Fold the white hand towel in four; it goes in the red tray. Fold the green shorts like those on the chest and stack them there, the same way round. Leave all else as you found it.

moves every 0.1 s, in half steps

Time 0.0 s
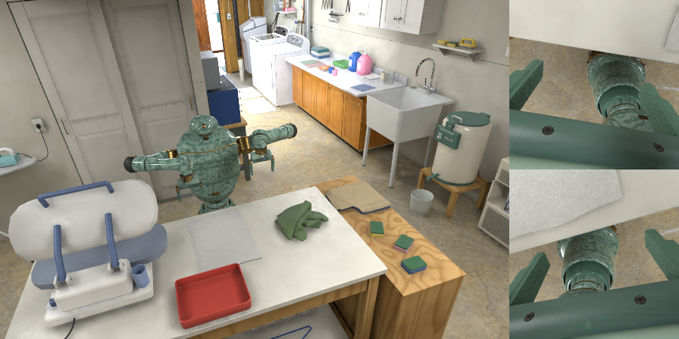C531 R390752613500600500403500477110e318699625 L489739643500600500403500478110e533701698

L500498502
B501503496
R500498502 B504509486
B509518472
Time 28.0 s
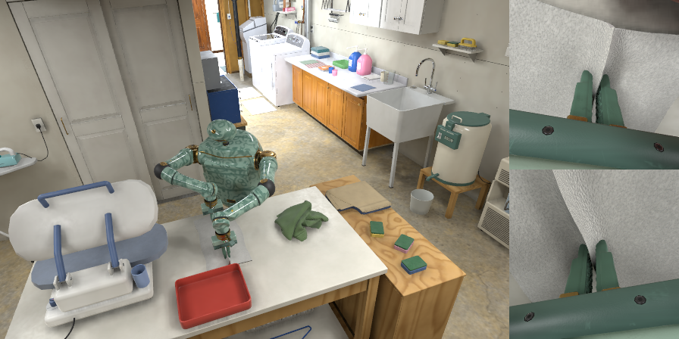C531 R418786600501600500405500469006e354716630 L440789533502600495405500468006e492725585

L500506500
R500506500
hold
L500506500
L500508500
R500506500
hold
hold
hold
L500506500
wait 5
L500508500
hold
hold
L500506500
hold
hold
L500508500
hold
hold
L500506500
R500508500
hold
R500506500 L500508500
hold
hold
hold
L500506500
hold
hold
hold
L500508500
hold
hold
hold
L500506500
hold
hold
L500508500
hold
hold
L500506500
hold
hold
L500508500
hold
hold
R500496500 L500498498
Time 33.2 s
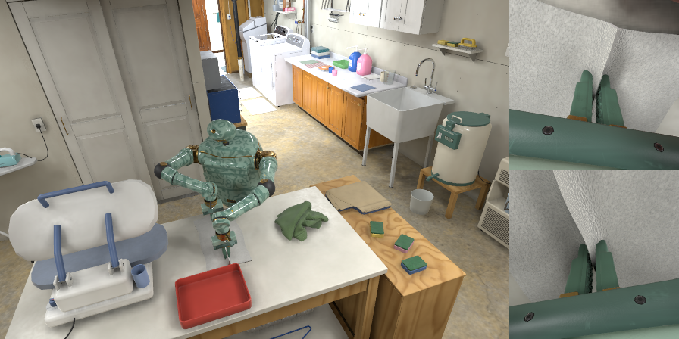C531 R418786600500600500405500469006e354716630 L440789534502600494405500468006e492726585

R500486500 L500488498
R498472500 L500472500
R498458502 L502458502
R498454502 L502452502
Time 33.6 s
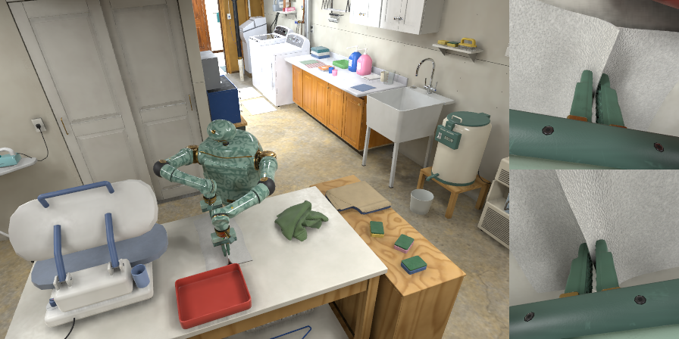C531 R418780600501600500405500469006e353712631 L440782533501600495405500468006e493723585

R496456499 L500456502
R496458499 L498456502
R496456499500498502500 L498456502
R494456501 L498454502
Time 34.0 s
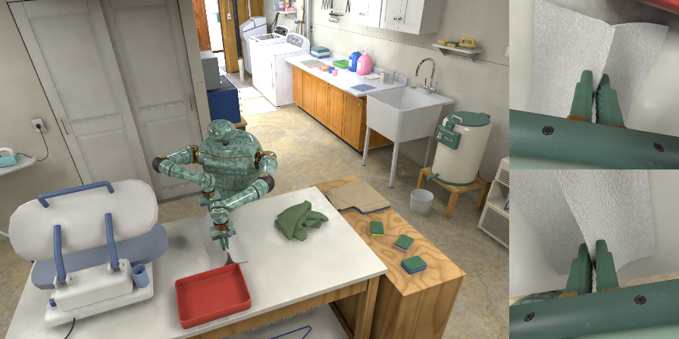C531 R417770600500600499405500468006e353707633 L439773533501600495405500468006e492718586

R492456501 L497456504
R490458501 L495456503
R490456501 L493456505500498498500
R490458501502498500500 L493458505
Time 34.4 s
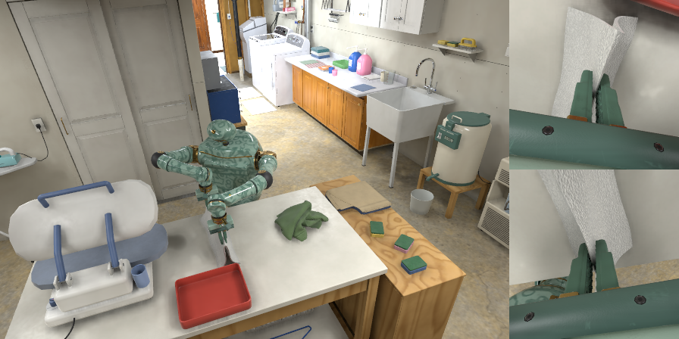C531 R415761600500600500405500467006e352701635 L438764534502600495406500467006e490714587

R488460502 L493460505
R490466501 L493466503
R492476501 L495474503500498500500
R496488501
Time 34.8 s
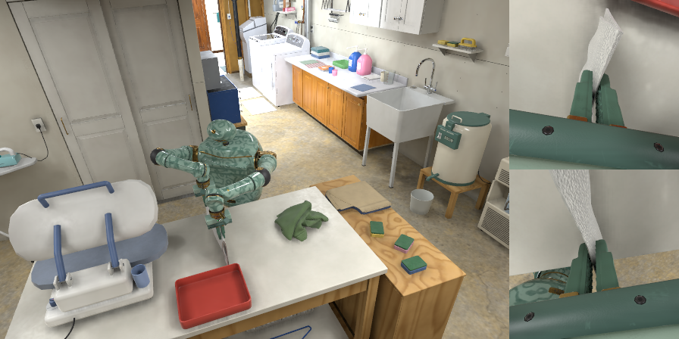C531 R413755600500600500406500467006e351697637 L437758534502600495406500467006e488710588

R500496502 L500496502
hold
hold
hold
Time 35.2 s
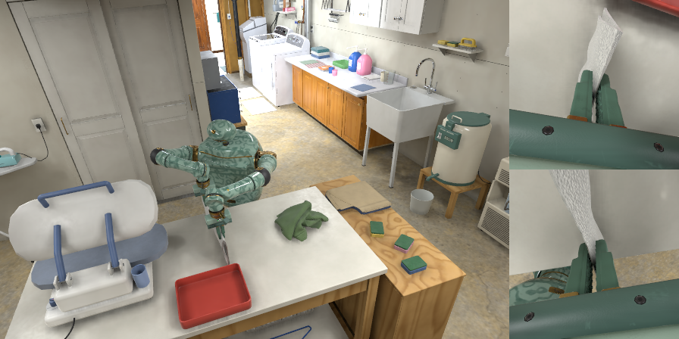C531 R413755600500600500406500467006e351697637 L437757534502600495406500466006e487710588

hold
hold
hold
hold
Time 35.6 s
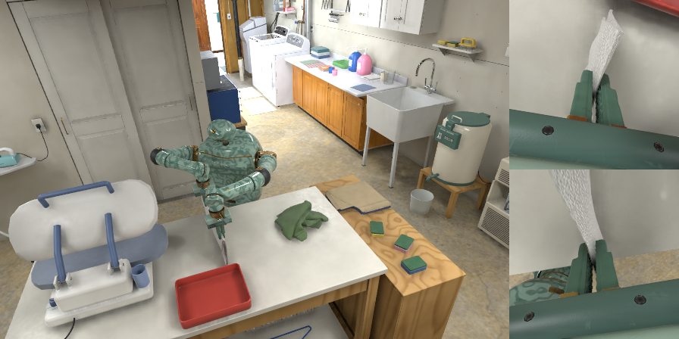C531 R413755600500600500406500467006e351697637 L437757534502600495406500466006e487710588

hold
hold
hold
hold
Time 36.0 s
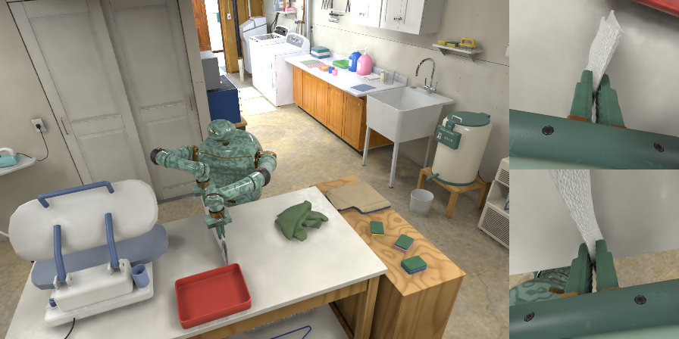C531 R413755600500600500406500467006e351697637 L437757534502600495406500466006e487710588

hold
hold
hold
hold
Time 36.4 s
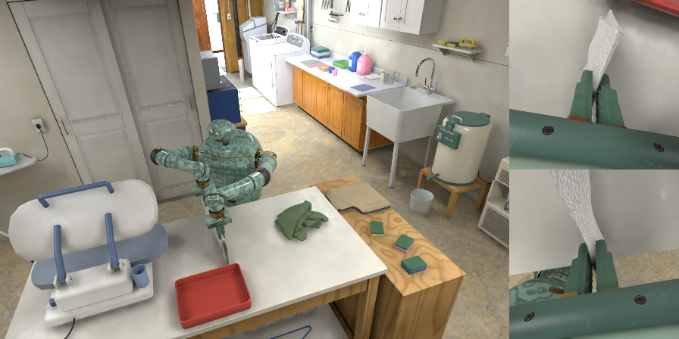C531 R413755600500600500406500467006e351697637 L437757534502600495406500466006e487710588

hold
hold
hold
hold
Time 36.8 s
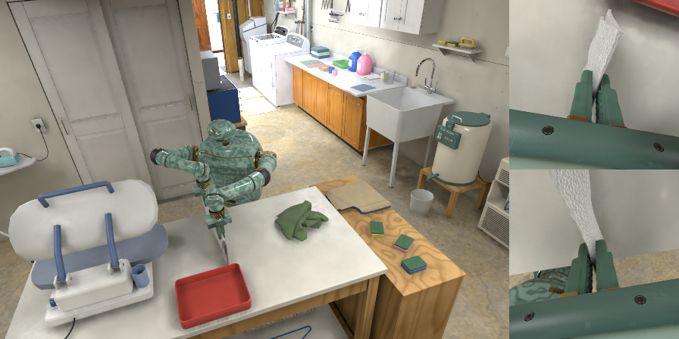C531 R413755600500600500406500467006e351697637 L437758534502600495406500466006e487710588

hold
hold
hold
hold
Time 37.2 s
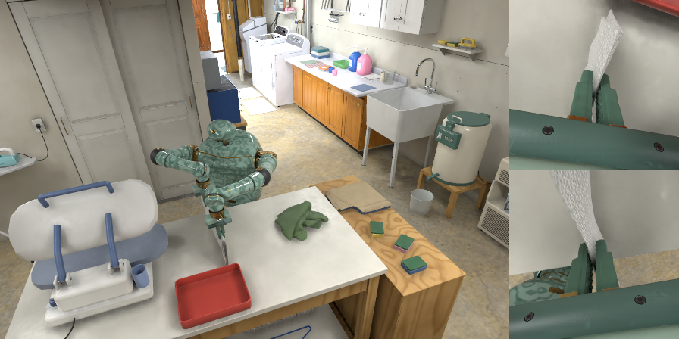C531 R413755600500600500406500467006e351697637 L437758534502600495406500466006e487710588

hold
hold
hold
hold
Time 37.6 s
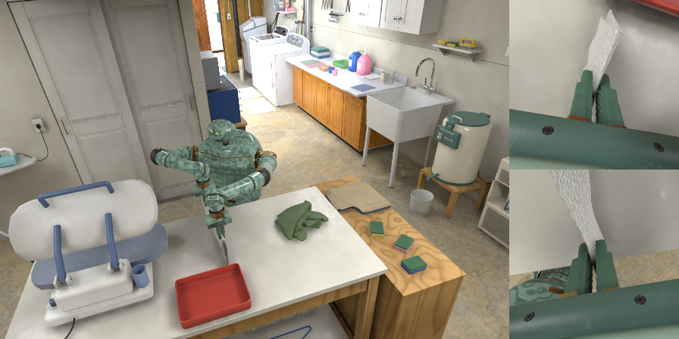C531 R413755600500600500406500467006e351697637 L437758534502600495406500466006e487710588

hold
hold
hold
R506504503498500500500 L506504503
R512512504 L514512504
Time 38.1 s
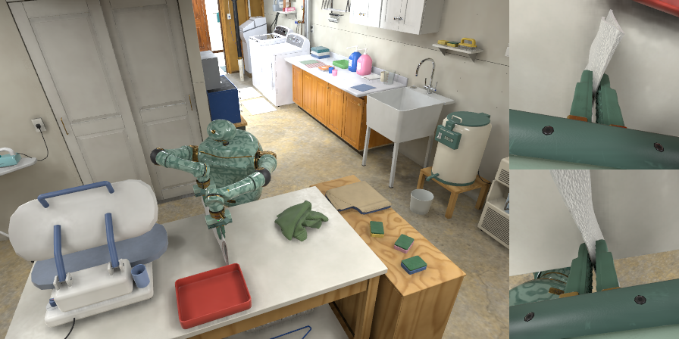C531 R413756600500600500406500467006e351697637 L438758535502600495406500466006e488710588

R521520507 L521520507502502502500
R527524508500498500500 L525524508
R529526510498498500500 L529526508500500502500
R529526510498498502500 L529526510499498504500
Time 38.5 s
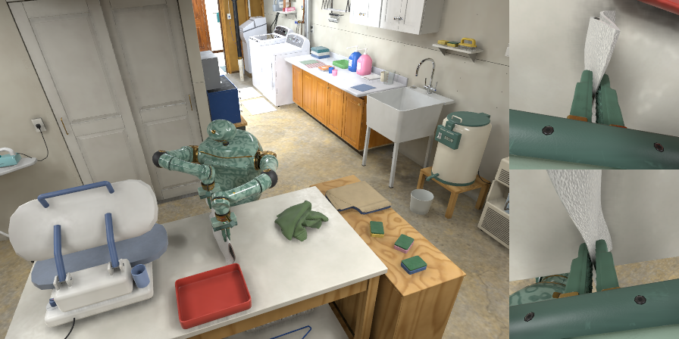C531 R419761602500600499406499466006e354700635 L443764536501600495406499467006e496712587

R529524510497498506500 L527524510497500508500
R529524510497498510500 L527524510497500510500
R529524512496498512500 L529524510497498510500
R527522510494498511500 L529524512497498510500
